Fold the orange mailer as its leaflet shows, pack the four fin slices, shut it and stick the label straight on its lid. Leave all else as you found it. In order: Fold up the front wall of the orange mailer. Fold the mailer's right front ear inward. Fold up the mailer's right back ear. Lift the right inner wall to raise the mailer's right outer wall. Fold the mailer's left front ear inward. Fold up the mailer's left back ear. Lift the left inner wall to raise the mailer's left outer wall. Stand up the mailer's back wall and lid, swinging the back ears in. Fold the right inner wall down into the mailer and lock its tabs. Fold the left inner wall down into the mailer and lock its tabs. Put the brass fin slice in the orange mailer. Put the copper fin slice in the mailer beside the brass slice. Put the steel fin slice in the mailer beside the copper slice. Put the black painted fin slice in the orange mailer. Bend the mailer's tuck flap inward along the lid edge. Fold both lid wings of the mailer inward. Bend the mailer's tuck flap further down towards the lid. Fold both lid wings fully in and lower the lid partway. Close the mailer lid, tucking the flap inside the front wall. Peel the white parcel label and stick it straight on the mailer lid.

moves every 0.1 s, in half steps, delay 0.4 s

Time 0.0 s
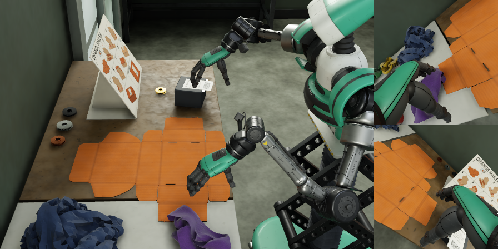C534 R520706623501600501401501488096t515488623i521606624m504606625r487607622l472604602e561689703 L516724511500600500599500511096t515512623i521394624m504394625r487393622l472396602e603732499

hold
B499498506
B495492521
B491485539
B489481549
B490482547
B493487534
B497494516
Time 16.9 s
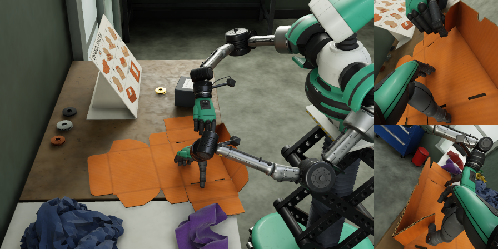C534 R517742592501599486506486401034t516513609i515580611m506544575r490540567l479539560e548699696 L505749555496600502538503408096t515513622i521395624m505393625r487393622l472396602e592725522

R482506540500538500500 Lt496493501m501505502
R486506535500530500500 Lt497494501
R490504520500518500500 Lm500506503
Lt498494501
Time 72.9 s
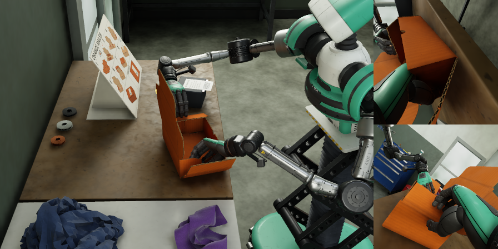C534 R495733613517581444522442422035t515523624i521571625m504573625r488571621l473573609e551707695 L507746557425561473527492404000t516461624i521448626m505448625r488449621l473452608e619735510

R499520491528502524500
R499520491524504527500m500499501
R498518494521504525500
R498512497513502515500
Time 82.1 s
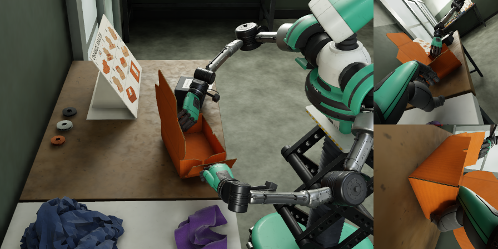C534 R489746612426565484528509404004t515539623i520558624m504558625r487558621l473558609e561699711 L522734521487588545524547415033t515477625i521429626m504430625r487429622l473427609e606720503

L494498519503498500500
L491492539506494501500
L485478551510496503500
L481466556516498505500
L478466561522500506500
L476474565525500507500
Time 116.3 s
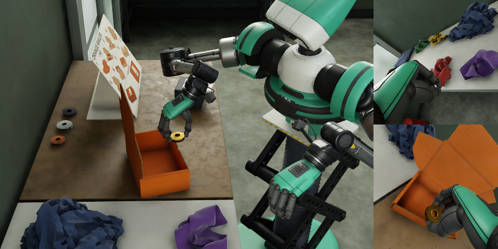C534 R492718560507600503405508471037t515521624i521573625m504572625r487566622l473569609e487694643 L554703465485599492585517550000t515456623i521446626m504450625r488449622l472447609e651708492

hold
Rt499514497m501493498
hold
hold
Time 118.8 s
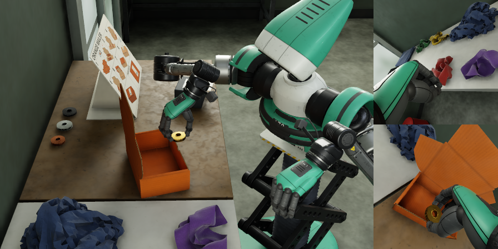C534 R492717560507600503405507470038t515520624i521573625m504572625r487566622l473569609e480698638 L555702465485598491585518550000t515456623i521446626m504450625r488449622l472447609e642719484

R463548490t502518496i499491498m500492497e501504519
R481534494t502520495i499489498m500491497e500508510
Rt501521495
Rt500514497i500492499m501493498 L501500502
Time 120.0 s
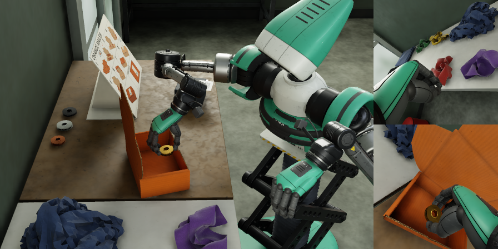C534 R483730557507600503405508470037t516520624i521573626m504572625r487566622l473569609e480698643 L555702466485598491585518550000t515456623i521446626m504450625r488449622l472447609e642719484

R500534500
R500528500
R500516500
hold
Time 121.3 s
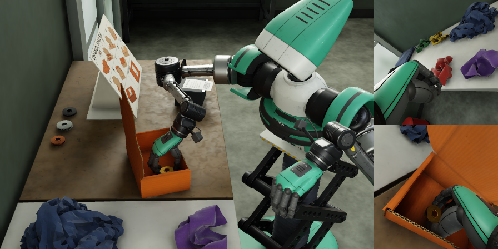C534 R483750557507600503405508470040t515519625i521573626m504573625r487566622l473569609e481706645 L555702466485598491585517550000t515456623i521446626m504450625r488449622l472447609e642720484

Rt500489500m500508500r500512500
Rt500491499r500510500
hold
hold
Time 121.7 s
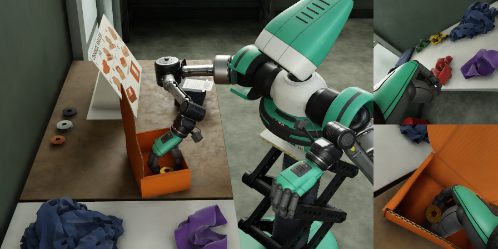C534 R483750557507600503405508470045t515516625i521577626m504576625r487571622l473573610e481706645 L555702466485598491585517550000t515456623i521446626m504450625r488449622l472447609e642720484

R500496500t500499500
R500472500t500505501i500499500m500499500e499484498
R501440502t500510501i500497500m500498500e498472497
R501408502499502498500t500514500i499495500m500497500e498464494
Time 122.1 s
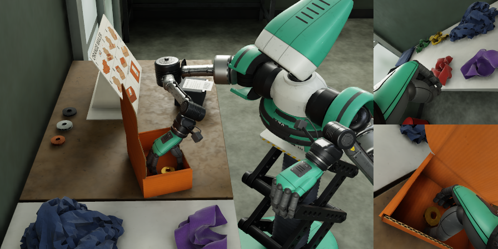C534 R483750557507600503405508470064t515506624i521584626m504584625r487584622l473586610e481706645 L555702466485598491585517550000t515456623i521446626m504450625r488449622l472447609e642720484

R496390508499504498500t499500500i500501500m500501500e500458493
R482392536496516495500t500495500
R470410567495530489500
R456432592491540484500
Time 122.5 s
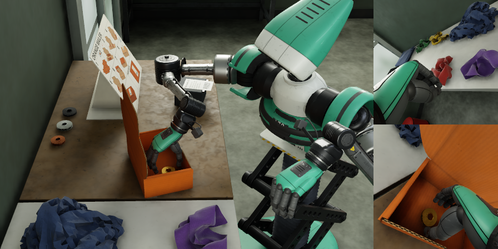C534 R483744557507600503405508470059t515509625i521583626m504583625r487585622l473586610e481703645 L555702466485598491585517550000t515456623i521446626m504450625r488449622l472447609e642719484

R448450605487546482500
R445458612487550482500
R448460612490550483500
R443462609491548484500
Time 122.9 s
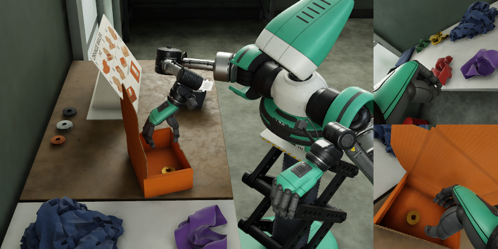C534 R480722564511599499402511482059t515510625i521584626m504584625r487585622l473586610e481696649 L555702465485598491585517550000t515456623i521446626m504450625r488449622l472447609e642719484

R434470603494544485500
R418488587500532493500
R404506568507520500500
R391524545515508507500
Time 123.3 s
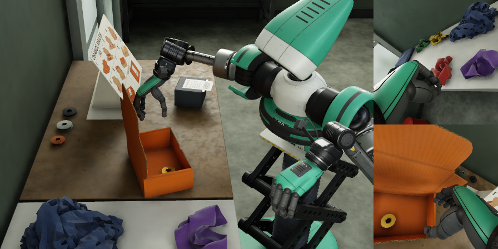C534 R469713586520597484404523515060t515509625i521584626m504584625r487585622l473586610e487695668 L555702466485598491585517550000t515456623i521446626m504450625r488449622l472447609e642719484

R387538525520498510500e488502484
R386546517522492513500
R385544515521492515500
R386548507519494516500
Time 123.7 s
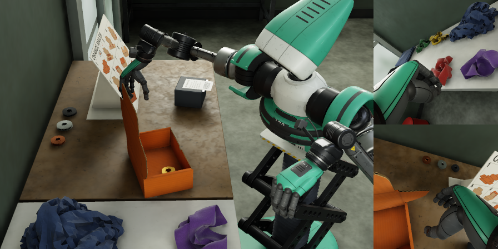C534 R453709605521595477412529537060t515509625i521584626m504584625r487585622l473586610e493695677 L555702466485598491585518550000t515456623i521446626m504450625r488449622l472447609e642719484

R386550497516494515500
R387552481512496513500
R390552469508496514500
R395554458505498514500
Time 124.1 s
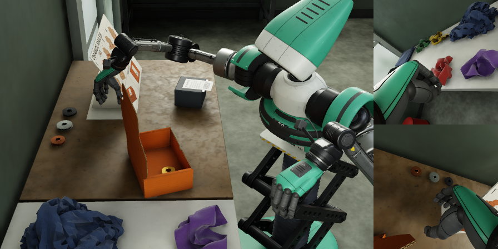C534 R429718611515598491409518538060t515509625i521584626m504584625r487585622l473586610e489696672 L555702465485598491585517550000t515456623i521446626m504450625r488449622l472447609e642720484

R403552455501500512500
R422542461500500510500
R445530469501500509500
R471514481
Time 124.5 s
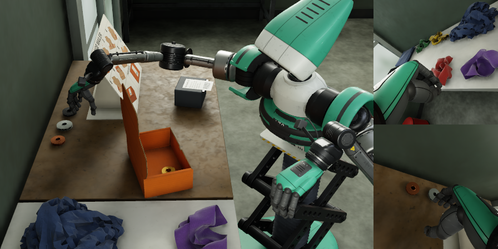C534 R405728610508600500407507536060t515509625i521584626m504584625r487585622l473586610e484698659 L555702466485598491585518550000t515456623i521446626m504450625r488449622l472447609e642720484

R490504490
hold
hold
hold
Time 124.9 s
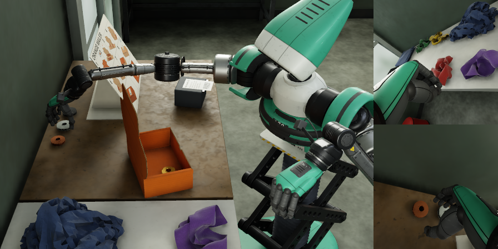C534 R388737603503600500407502537060t515509625i521584626m504584625r487585622l473586610e480700641 L555702465485598491585517550000t515456623i521446626m504450625r488449622l472447609e642720484

hold
hold
R499500498
hold
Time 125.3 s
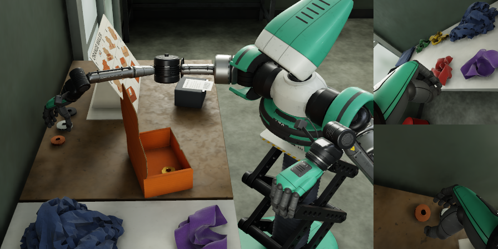C534 R387738602501600501407501537060t515509625i521584626m504584625r487585622l473586610e480700639 L555702466485598491585517550000t515456623i521446626m504450625r488449622l472447609e642720484

hold
R500498500498500501500
Lt501497500i499504499
R497510500t500496500i500504500m500504500r500504500l500504499
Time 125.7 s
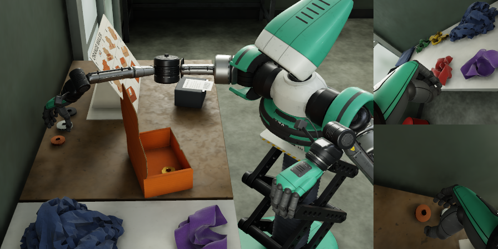C534 R386738602501600501407500537060t515509625i521584626m504584625r487585622l473586610e480700639 L555702466485598491585517550000t515456623i521446626m504450625r488449622l472447609e642720484

R491532494 Lt501498500i500503499
R487548492e498506477 Lt500498499
R486548495e499506478
R490540497m500501500e501512484
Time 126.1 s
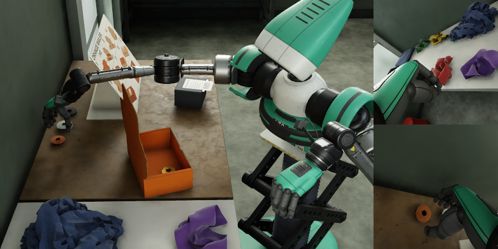C534 R386738602500600500407500537060t515509625i521584626m504584625r487585622l473586609e480700639 L555702466485598491585517550000t515456624i521446626m504450625r488449622l472447609e642720484

R497536500
R500526500
R500512500
hold
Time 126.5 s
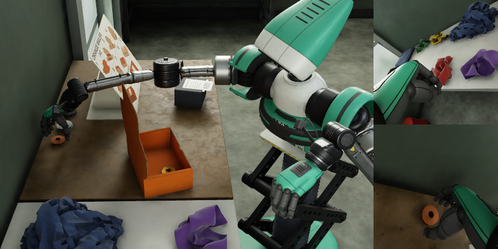C534 R384747600501600500407501536067t515506625i521588626m504588625r487589622l473590609e480701635 L555702465485598491585517550000t515456624i522446626m504450625r488449622l472447609e642719484

Ri500501500
hold
R500502500t500505500i500496500m500494501r500495500l500492501
R500500500t500510500i500490500m500489501r500489500l500487501
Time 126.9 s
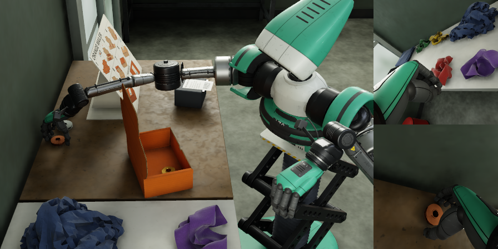C534 R383751600500600500407500537068t515505625i521588626m504588625r487589622l473590609e480704635 L555702466485598491585518550000t515456624i522446626m504450625r488449622l472447609e642719484

Rt500511500i500490500m500488500r500488500l499488500
R502500499t500510500i500489500m500488500r500488500l499490500
Rt500510500i500489500m500488500r500494500l500496500
Rt500497500i500494500m500500499r500494500l500495500
Rt500504499i500498499m500499499l500498500
Rt501514497i499496498m500498498
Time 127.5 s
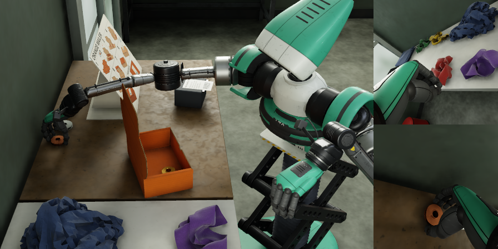C534 R383751600500600500407500537051t515514625i521579626m504580626r487579622l473578609e480704634 L555702466485598491585517550000t515456624i522446626m504450625r488449622l472447609e642719484

R501490502t502523496i499491498m500494499
R501470502t501522496i499490498
R504446502t501521496i500487498m501491499r500498500l500498500
R508428504i500486498m501490498
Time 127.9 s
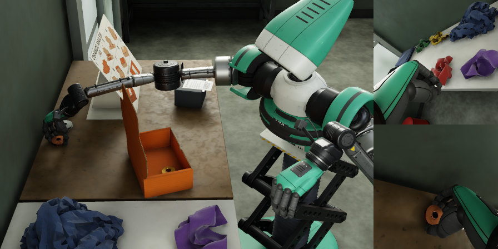C534 R383751600500600500407500537046t515514625i521574626m504576625r487570622l472572609e480704634 L555702466485598491585517550000t515456624i522446626m504450625r488449622l472447609e642719484

R527426513
R556432526502498499500
R580438538
R595440545500498497500e520488609
